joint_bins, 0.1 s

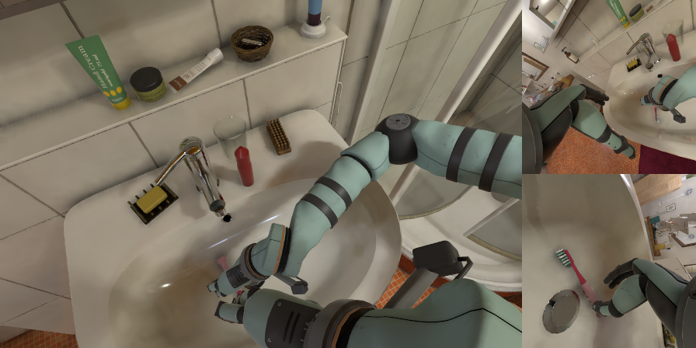R joints 75 41 -68 93 56 -65 37, 614 -61 55, 29 -24 -93, 64 77 0, 35, tips 13 16 104, 18 63 105, 3 64 105. L joints 154 50 -108 112 120 -77 111, 477 16 363, 0 0 -100, -100 0 0, 81, tips 13 10 103, 18 -89 104, 3 -90 105. Torso joints 158. Camera 461 45 701, 24 -48 -84, -94 -33 -7

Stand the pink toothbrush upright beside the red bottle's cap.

125 126 127 123 124 134 124 109 128 128 128 128 127 128 128 127 128 128 128 128 128 128 128 128 255 128 128 128 128 128 128 128 128 128 128
